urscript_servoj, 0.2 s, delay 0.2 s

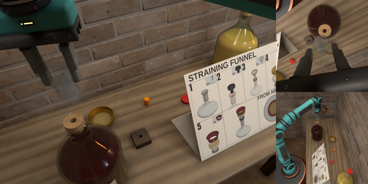R joints -31 -3 85 -1 99 58, 531 282 417, 0 -1 -100, 46 89 -1, 41. Camera 236 294 619, 63 -34 -70, -54 -84 -7
servoj([-0.5443, -0.0583, 1.4782, -0.0109, 1.7228, 1.0159])
rq_move(161)

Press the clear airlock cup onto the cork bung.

servoj([-0.5708, -0.0577, 1.5044, -0.0034, 1.6908, 1.0482])
rq_move(175)
